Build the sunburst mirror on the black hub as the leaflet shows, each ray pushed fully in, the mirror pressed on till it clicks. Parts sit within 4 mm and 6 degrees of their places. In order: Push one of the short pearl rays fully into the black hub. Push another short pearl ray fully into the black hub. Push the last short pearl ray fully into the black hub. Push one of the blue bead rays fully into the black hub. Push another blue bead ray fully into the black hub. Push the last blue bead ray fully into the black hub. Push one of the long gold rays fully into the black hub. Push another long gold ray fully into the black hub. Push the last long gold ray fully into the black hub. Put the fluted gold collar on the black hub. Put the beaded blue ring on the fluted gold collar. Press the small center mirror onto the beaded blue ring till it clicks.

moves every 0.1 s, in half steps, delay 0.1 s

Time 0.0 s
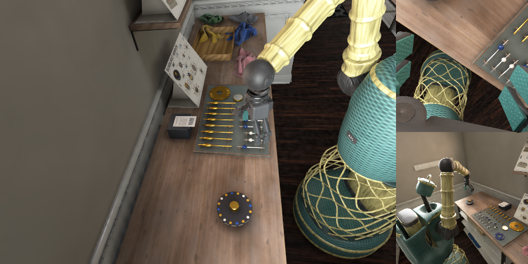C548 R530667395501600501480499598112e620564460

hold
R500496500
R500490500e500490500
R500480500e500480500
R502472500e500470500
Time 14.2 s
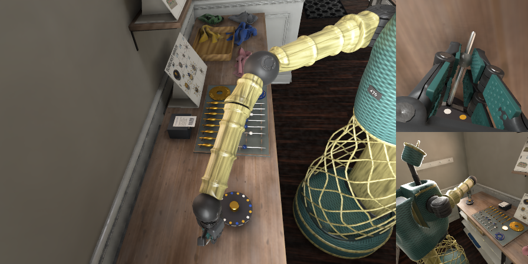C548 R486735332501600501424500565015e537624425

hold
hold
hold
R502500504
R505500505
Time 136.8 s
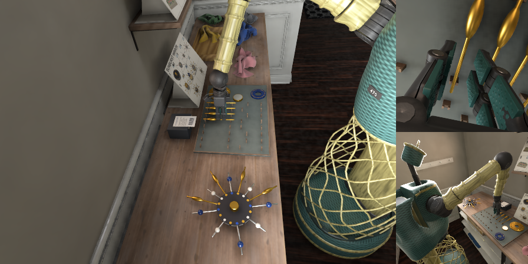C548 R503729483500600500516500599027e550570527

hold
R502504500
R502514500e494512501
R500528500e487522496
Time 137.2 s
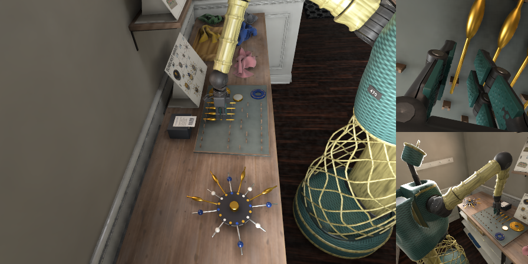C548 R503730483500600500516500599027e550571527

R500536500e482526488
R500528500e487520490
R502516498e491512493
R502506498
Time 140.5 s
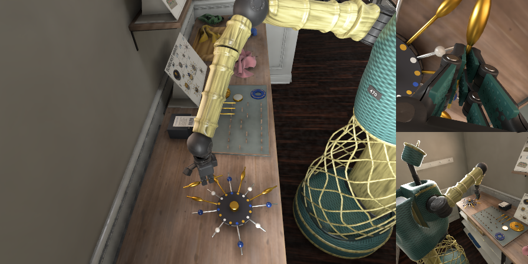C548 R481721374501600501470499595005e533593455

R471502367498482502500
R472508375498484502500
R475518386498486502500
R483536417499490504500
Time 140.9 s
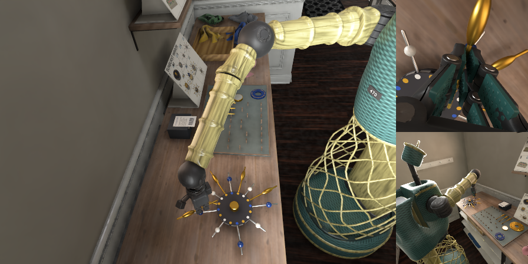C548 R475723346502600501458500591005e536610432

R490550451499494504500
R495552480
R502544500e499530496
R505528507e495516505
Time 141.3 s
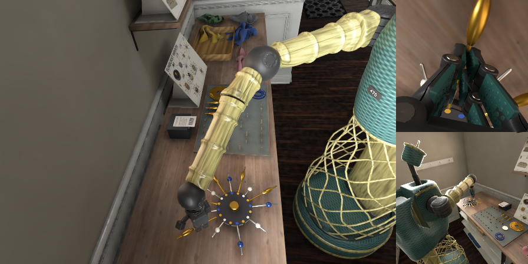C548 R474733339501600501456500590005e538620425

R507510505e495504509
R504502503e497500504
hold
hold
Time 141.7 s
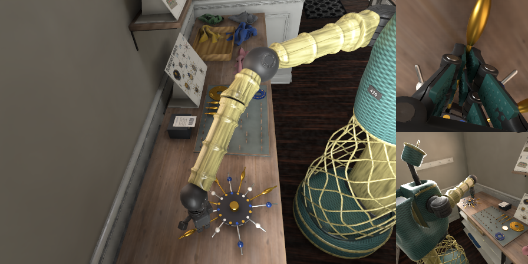C548 R475735340500600501456499590005e537622426

hold
hold
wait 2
R504500501
R513500506
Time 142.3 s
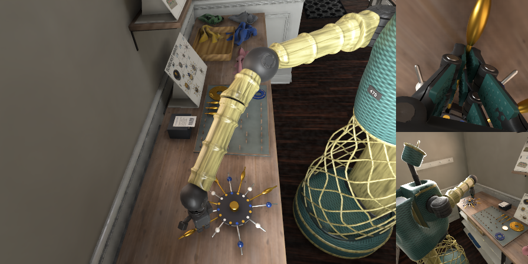C548 R475735340500600501456499590005e537621426

R520498512
R526498515
R530500516
R528498515
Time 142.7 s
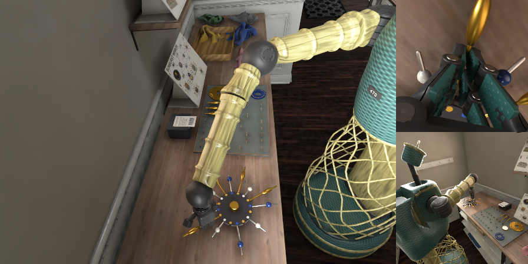C548 R481735343500600500456499590005e536615429

R521498509
R515500506
hold
hold
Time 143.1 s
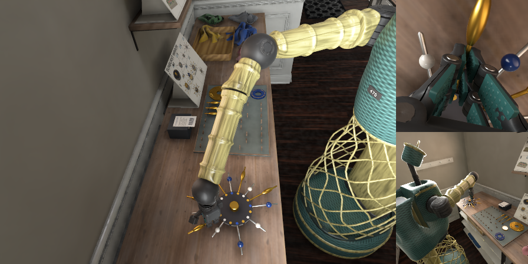C548 R484735344500600500456500590005e536612431

R502498500500498500516
hold
R502498502500500500500
R500500500
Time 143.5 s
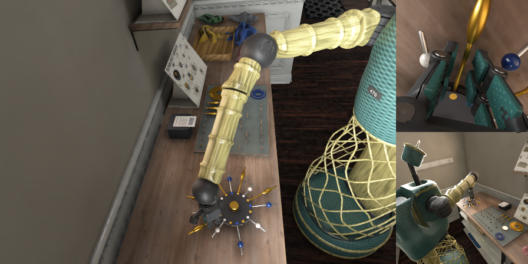C548 R484735345500600500455500589022e536612431

R500498500
R500490500
R500478500
R500456502
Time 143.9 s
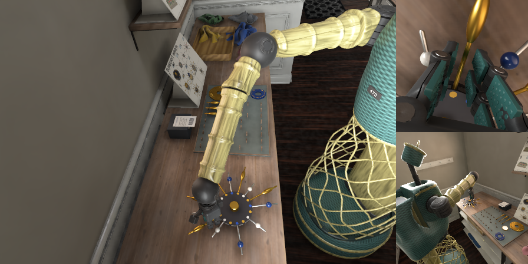C548 R484733345500600500455500590022e536610431

R503438508e499456522
R506444530500504500500
R507462556502508498500
R511482587502510498500
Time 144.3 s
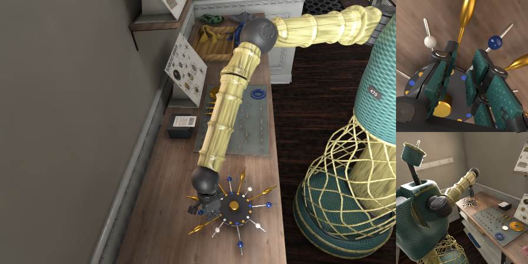C548 R485722351500600501458499591022e535599439

R515494615500514500505e489444588
R517498631500516500500e491448600
R517500635500516498500
R517500635500516498500
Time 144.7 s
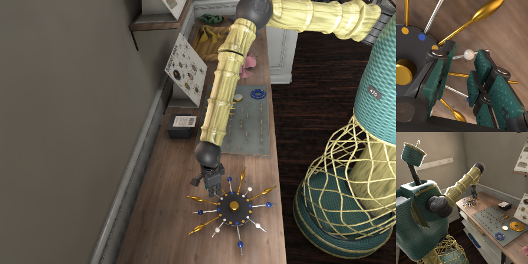C548 R489721378499600500469500595027e534587459

R519500635502516498500e506456594
R519500635502516498500e508462594
R518502637502516498500e512464591
R517500637502516498500e516466591
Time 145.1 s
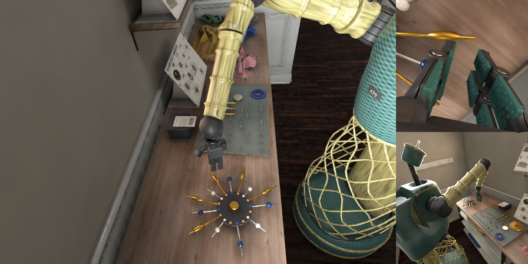C548 R493721408500600500481500598027e536577479

R519500633502516500500e520468590
R519500633502516500500
R519500635502516498500
R517500635500516498500e528480593
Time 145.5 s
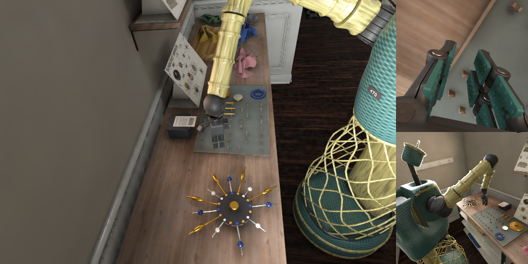C548 R497721437500600500493500600027e541570499

R517500635502516500500e530484595
R520500637502516500500e534486590
R519500635502516500500e538486590
R517500633502516500500e542490589
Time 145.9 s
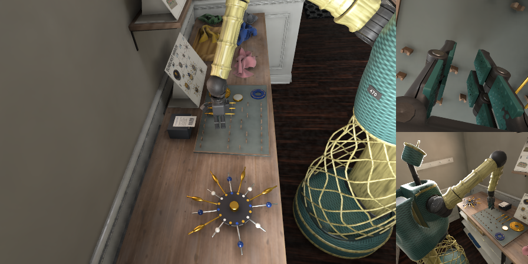C548 R501721467500600500505500600027e549566521

R516500625502514500500e541496583
R514508607502512498500e535500568
R512516581502510500500e520508544
R506528548502506500500e503514520
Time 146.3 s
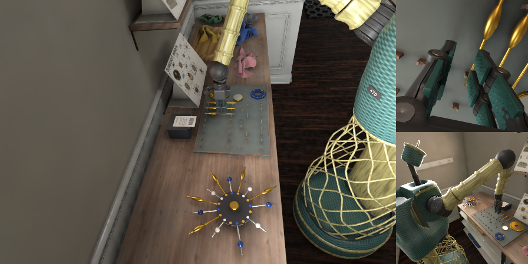C548 R505723491500600500514500599027e557567537

R503532520
R501528506
R500516500
hold
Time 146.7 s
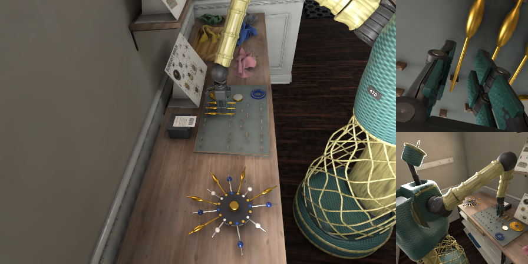C548 R505729494501600500515500599027e555570536

hold
hold
hold
R500506498
R500514498
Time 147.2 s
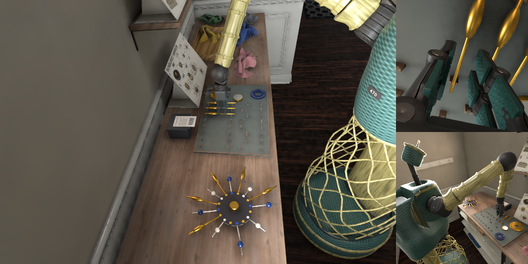C548 R505729494501600500515500599027e554570536

R500526500
R500536500
R500530500e485520492
R500516500e492514499
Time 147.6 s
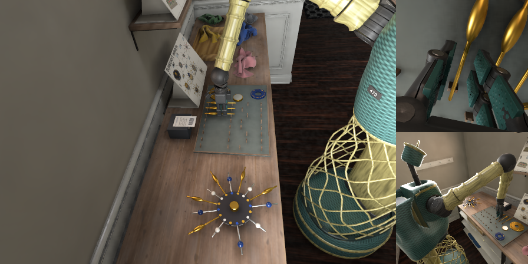C548 R505736494501600500515499599027e551575533

R500504498e498506500
R502502498
R502500498500502500473
hold
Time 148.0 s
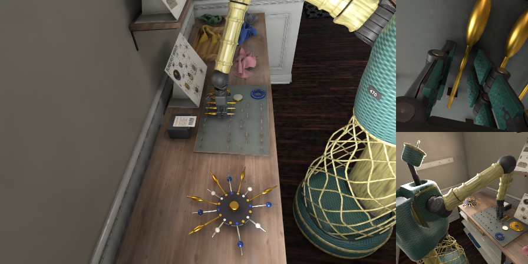C548 R505737494501600500516500599027e551575533

hold
hold
hold
hold
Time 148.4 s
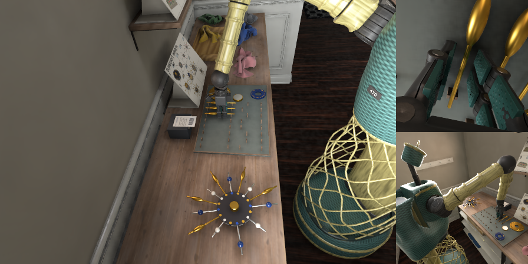C548 R505737494501600500516500599021e551575533

hold
hold
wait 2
R500490500
R500476500
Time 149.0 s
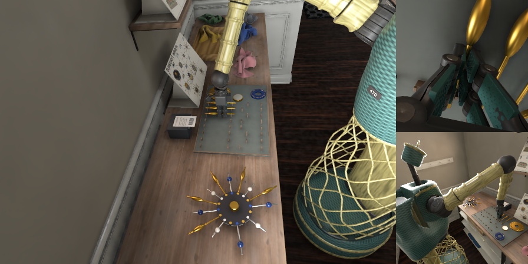C548 R505737494501600500516500599005e551575534

R502450498
R501432492500498500500e531460518
R500436472500492500500e523466507
R499454446500488500500e506474483
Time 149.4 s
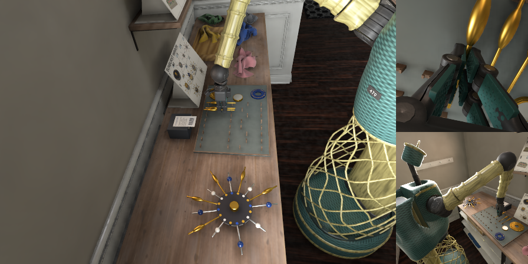C548 R505725492500600500515500599005e556567536

R493476410502480500500e482488452
R491492384502474500500e463502430
R493500370500470500500
R493498364498468500500
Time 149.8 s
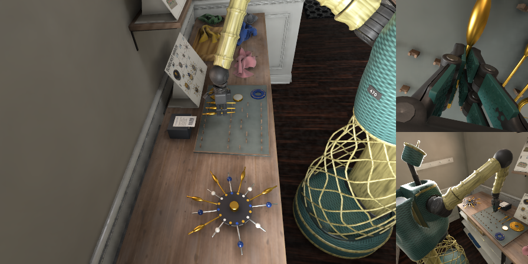C548 R503721471500600501498499600005e550566521

R494498362498468500500e463516416
R492500362498468500500e466522420
R493500364498470500500e467524418
R492500362498470500500e471526415
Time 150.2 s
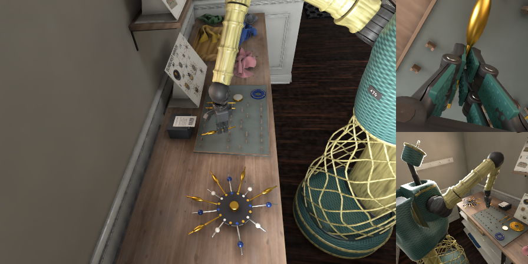C548 R502721441501600501474499596005e542570502

R494500362498468500500e473528415
R493498364500468500500e477530414
R490498362498468502500e479532414
R492500362498468500500e483536413
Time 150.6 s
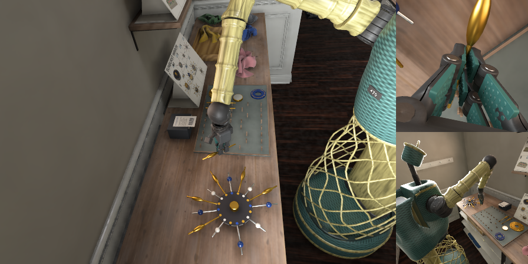C548 R500721411501600501451499587005e536577482

R495500366498468500500e487538413
R495500364498468502500e489544413
R493498364498470502500e493544410
R493500364498470500500e496548406
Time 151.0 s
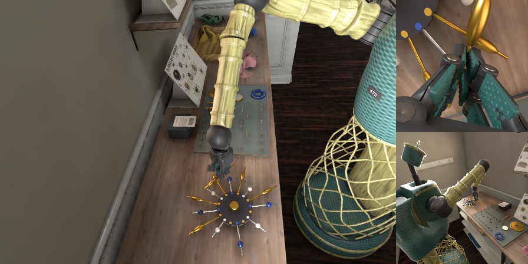C548 R498721381501600501431500573005e534587462

R493500364498468500500e500554405
R491500364498468502500e506556404
R491500366498468502500e512558402
R493500364498468502500e519560397
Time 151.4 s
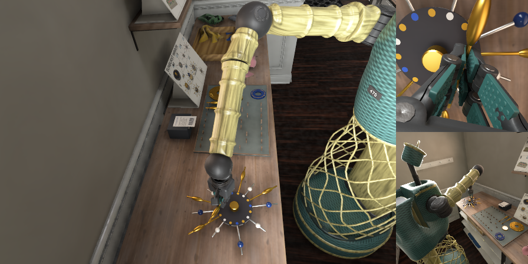C548 R496721350501600501416501554005e535600440

R492508374498472502500e524566400
R494518388498474502500e527570408
R494536420499482504500e523568426
R494550454499490504500
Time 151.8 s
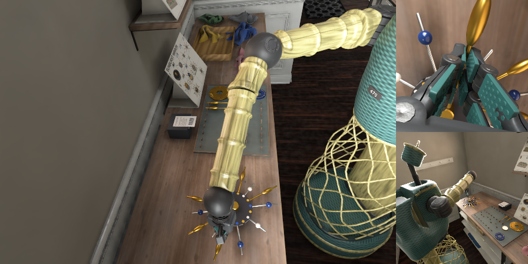C548 R495724324502600501406501535005e540615420

R498552484498494502500
R501544504
R500526512
R501512510
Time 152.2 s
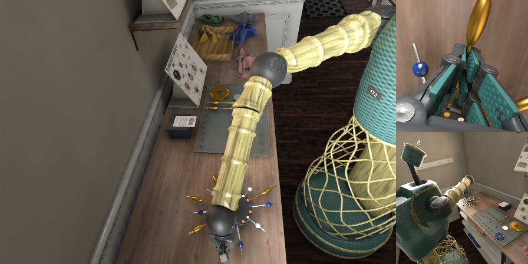C548 R495734321500600501405500532005e541622417

hold
hold
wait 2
R500500502
hold
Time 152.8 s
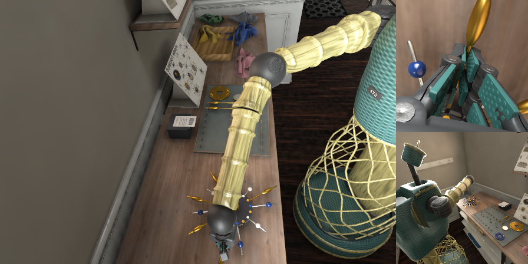C548 R495735321500600501405500532005e541622418

hold
hold
R500498502
R501498506
R504500514
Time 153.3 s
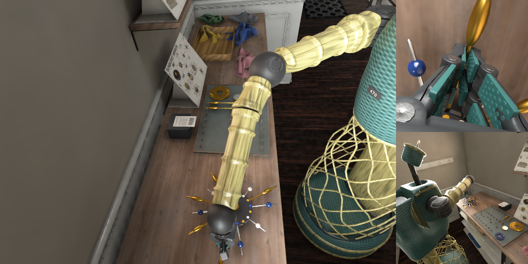C548 R495735322500600501405500532005e541621418

R509500521
R510498529
R511498535e484482534
R510500533
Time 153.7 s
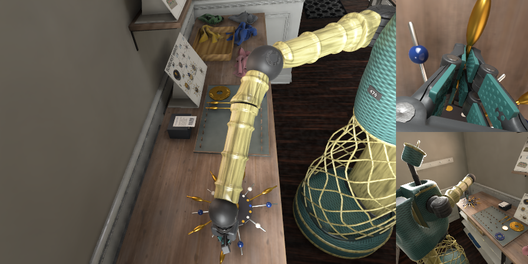C548 R498735328500600500405500532005e538617424

R507500525
R506500513
R503500508
hold
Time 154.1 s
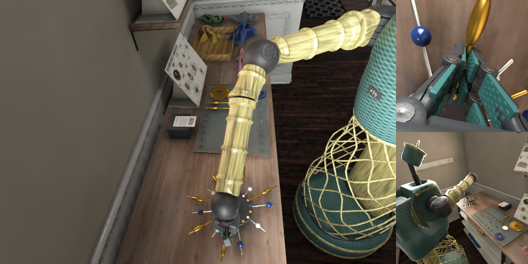C548 R499735331500600500405500531005e537615427

hold
R503500506502502500516
hold
R500498502
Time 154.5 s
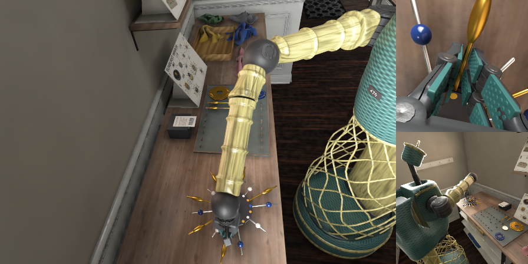C548 R499735332500600501405500532021e537615427

hold
R500496500
R500486500
R500468502
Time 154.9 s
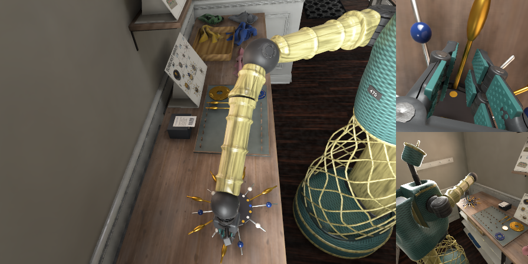C548 R499734332500600501405500532022e537614427

R500446502
R502440516500502500500
R503452536500508500500e491456541
R502470564500516498500
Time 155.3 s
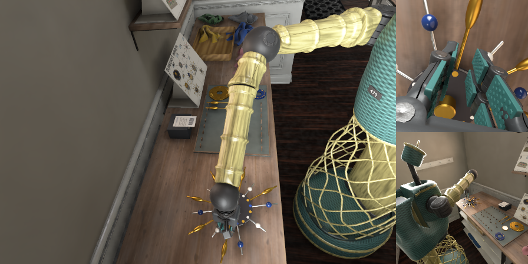C548 R499723336499600501406499535022e537604433

R502488595500522498500
R505496616500526500505e487446586
R506500628500530500500e488450594
R505500632500532498500e492454596
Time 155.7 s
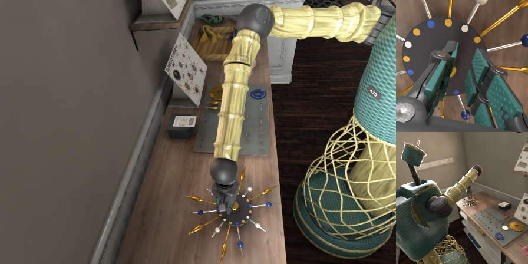C548 R500721360499600500415499552027e534592451

R505500632502530498500e498456593
R507500630502530498500e503456588
R507500630502530498500e507458586
R505500632502532500500e511460587
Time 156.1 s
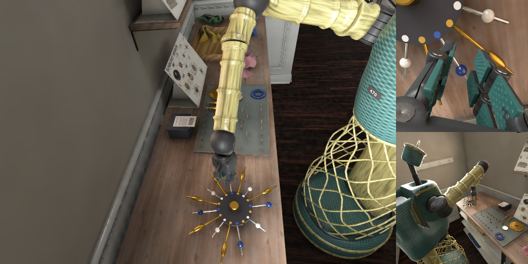C548 R501721389500600500429500571027e535582471

R505500632502532500500e513464587
R505500632502530498500e515466589
R505500632500530498500e519468586
R505500630500530500500e523472584
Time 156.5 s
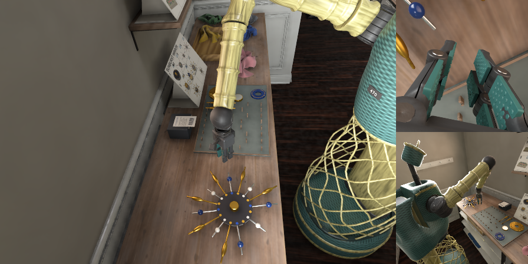C548 R503721419500600500448500586027e538574491

R505498630502530500500e525476584
R507498632502530500500e529476585
R507500630502530500500e531482585
R505500630502532500500e533484584
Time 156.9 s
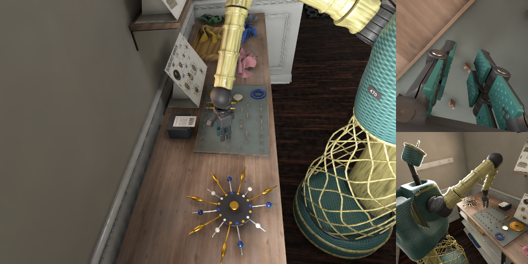C548 R504721448500600500469500595027e545569511

R505500630502532500500e535486582
R507500630502530498500e539488582
R505498630502530498500e543490583
R505498630502530500500e545494583
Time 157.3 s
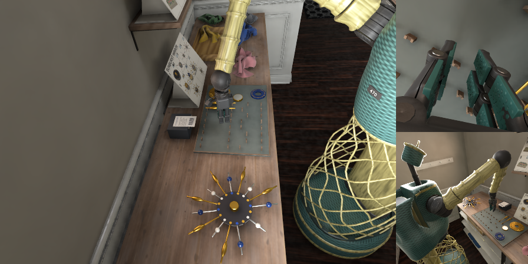C548 R505721477501600500493500600027e553567530

R506500628502530500500e546498579
R506506612502526500500e538502564
R503512586502520500500e526508545
R501522558502514500500
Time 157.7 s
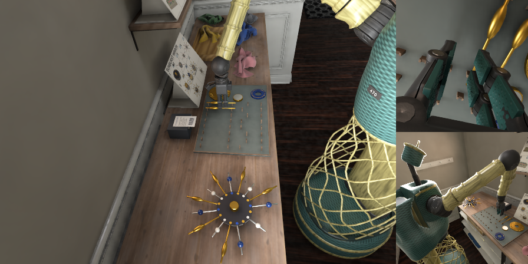C548 R507723501501600499513500599027e562568545

R500532528
R499530508
R500520502
R500508500
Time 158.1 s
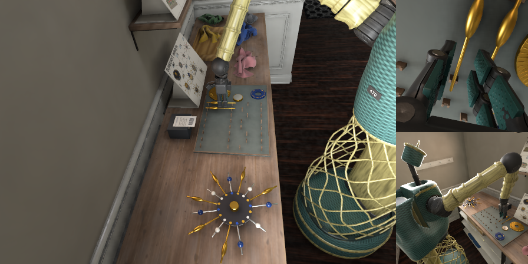C548 R507729505501600500515500599027e560571546

hold
hold
hold
hold
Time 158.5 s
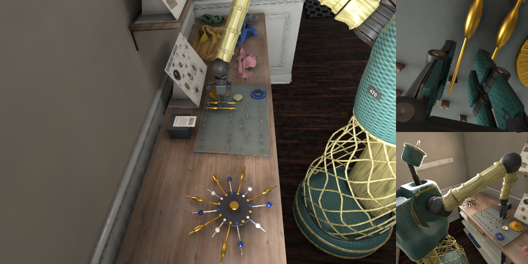C548 R507729505501600500515500599027e560571545

R501498496
hold
hold
R500500498
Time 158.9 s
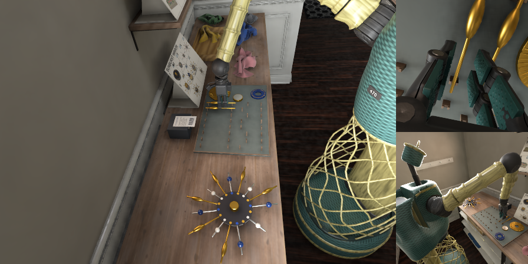C548 R507729505501600500515500599027e560571545

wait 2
R500504500
R502514500
R502528500e485518496
R500536500e481524492
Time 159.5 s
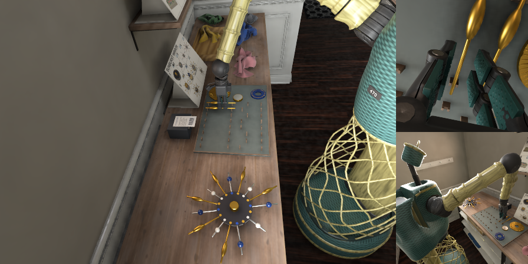C548 R507731505501600500515500599027e558573544

R500530500e485518492
R500516498e491510495
R502504498e496504497
Re500500500
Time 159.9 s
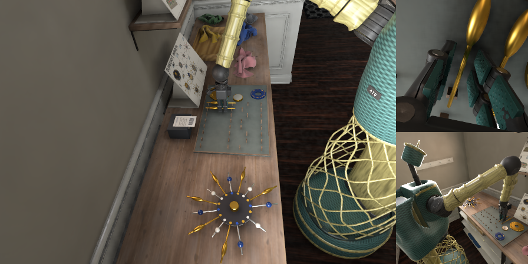C548 R506737505501600500515500599027e555576543

hold
R500500500
R500500500500502500473
hold
